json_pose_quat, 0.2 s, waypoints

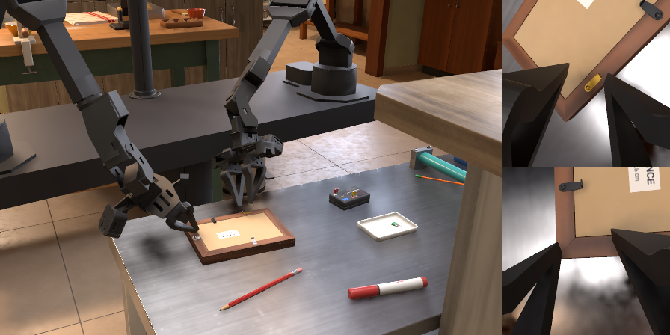R 384 -169 749, 2 58 -81, 100 -3 0, 40. L 386 -40 768, 53 -24 -81, -84 -29 -46, 29. Camera 1207 -561 1257, -77 50 -40, 55 84 0
{"right": {"position": [0.384, -0.169, 0.749], "rotation": [0.212, -0.683, -0.664, -0.218], "gripper": 0.040}, "left": {"position": [0.386, -0.040, 0.768], "rotation": [0.076, -0.747, 0.590, -0.297], "gripper": 0.029}}

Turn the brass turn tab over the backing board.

{"right": {"rotation": [0.213, -0.684, -0.663, -0.219]}}
